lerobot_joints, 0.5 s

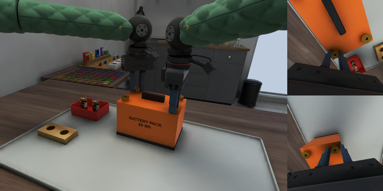R joints 115 35 -121 95 -71 74 140, 838 -177 152, 0 -1 -100, -100 -3 0, 33. L joints 99 17 -100 72 -80 86 -80, 932 -13 151, 1 0 -100, -73 69 0, 23. Torso joints 517. Camera 333 -270 389, 86 33 -38, 38 -93 5
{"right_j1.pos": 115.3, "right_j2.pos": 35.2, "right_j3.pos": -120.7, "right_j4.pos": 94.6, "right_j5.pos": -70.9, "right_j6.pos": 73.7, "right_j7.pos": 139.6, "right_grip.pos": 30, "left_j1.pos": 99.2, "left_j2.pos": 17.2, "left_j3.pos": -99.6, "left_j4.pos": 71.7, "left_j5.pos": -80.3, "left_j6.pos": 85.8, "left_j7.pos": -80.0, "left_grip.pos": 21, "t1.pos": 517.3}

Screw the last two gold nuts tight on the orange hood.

{"right_j1.pos": 113.0, "right_j2.pos": 36.3, "right_j3.pos": -117.1, "right_j4.pos": 94.8, "right_j5.pos": -73.1, "right_j6.pos": 75.8, "right_j7.pos": 102.9, "right_grip.pos": 30, "left_j1.pos": 100.5, "left_j2.pos": 16.8, "left_j3.pos": -101.9, "left_j4.pos": 71.5, "left_j5.pos": -78.3, "left_j6.pos": 84.8, "left_j7.pos": -43.2, "left_grip.pos": 35, "t1.pos": 516.7}
